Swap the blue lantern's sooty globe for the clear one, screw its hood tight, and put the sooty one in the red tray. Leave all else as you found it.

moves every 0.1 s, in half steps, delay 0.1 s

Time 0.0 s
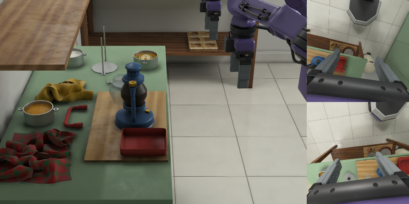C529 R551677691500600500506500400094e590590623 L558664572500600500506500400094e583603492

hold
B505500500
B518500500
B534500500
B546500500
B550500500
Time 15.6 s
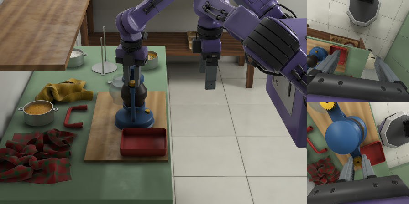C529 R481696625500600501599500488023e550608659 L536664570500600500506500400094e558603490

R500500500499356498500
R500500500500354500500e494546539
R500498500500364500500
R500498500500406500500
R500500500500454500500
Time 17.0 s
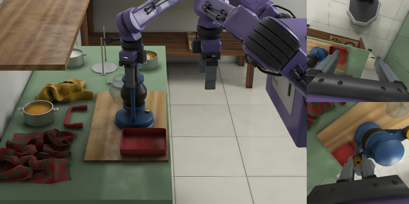C529 R481696625500600500536500593023e549619670 L536664570500600500506500400094e558603490

hold
hold
hold
R500500500500528500500
R500500500500574500500
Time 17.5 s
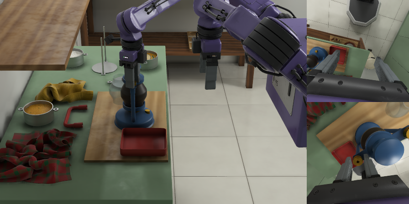C529 R481695625500600500536500593033e549619670 L536664570500600500506500400094e558603490

R500500500500618500500e505470478
R502500499500638500500
R502500499500644500500
R500500500500644500500
R500498500500644500500
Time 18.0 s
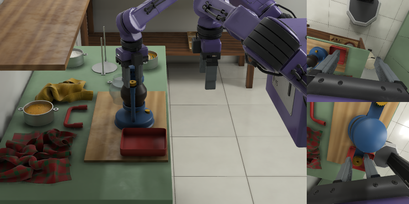C529 R481696625500600500588500548033e550613665 L536664570500600500506500400094e558603490

R500498500500644500500e507462452
R500498500500644500500
R500500500500644500500
R500500500500644500500
R500500500500644500500
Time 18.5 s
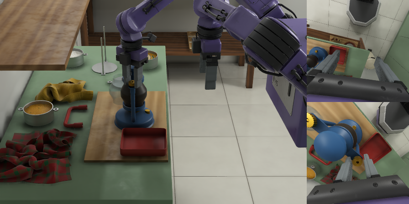C529 R481696625500600500574500433033e551604653 L536664570500600500506500400094e558603490

R500498500500644500500e506476439
R500498500500644500500
R500498500500644500500
R500500500500644500500
R500500500500644500500
